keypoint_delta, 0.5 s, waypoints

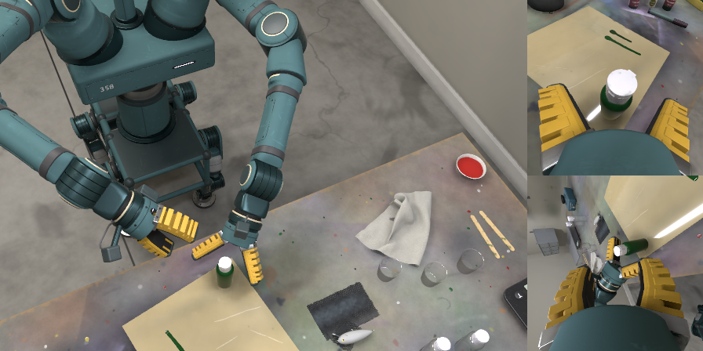R -87 892 415, 77 60 -22, -62 79 -3, 55. L -2 1009 405, -34 55 -77, -92 0 40, 87. Camera 1061, 6 84 53, 100 -8 0

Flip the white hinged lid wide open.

R500500500497504500503497500 L446506508604501426619500544
